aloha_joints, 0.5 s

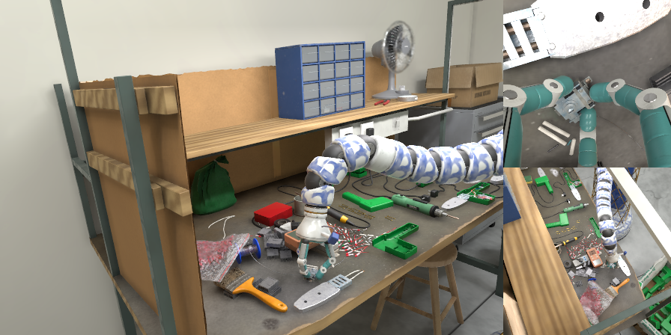R joints -60 23 24 10 29 -33 24, 828 261 24, 13 26 -96, 99 1 14, 23, tips 0 -24 146, 10 6 142, -20 13 146. Torso joints 406. Camera 796 1071 555, 19 -94 -27, -98 -17 -9
[-1.055, 0.398, 0.413, 0.172, 0.497, -0.583, 0.422, 0.16, 0.000, -0.024, 0.146, 0.010, 0.006, 0.142, -0.020, 0.013, 0.146, 0.406]

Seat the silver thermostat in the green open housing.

[-0.975, 0.382, 0.375, 0.211, 0.523, -0.607, 0.481, 0.06, 0.000, -0.016, 0.143, 0.009, 0.005, 0.142, -0.013, 0.001, 0.142, 0.407]
